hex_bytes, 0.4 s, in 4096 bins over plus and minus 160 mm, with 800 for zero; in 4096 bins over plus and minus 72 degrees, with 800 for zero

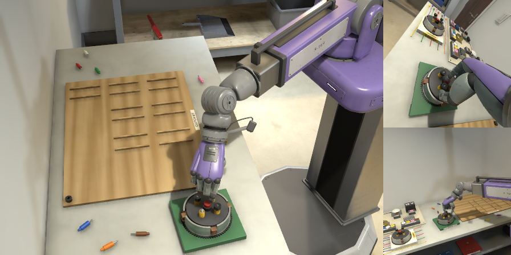R 56 894 759, -1 100 1, -20 1 -98, 11, tips 15 27 122, 15 69 123, 6 35 85, -9 32 78, -18 32 70. Base. Camera 1847, 0 67 74, 100 0 0

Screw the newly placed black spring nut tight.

8027FE7F77F97FD282E26800800800800800800800800800800800800800800800800800800
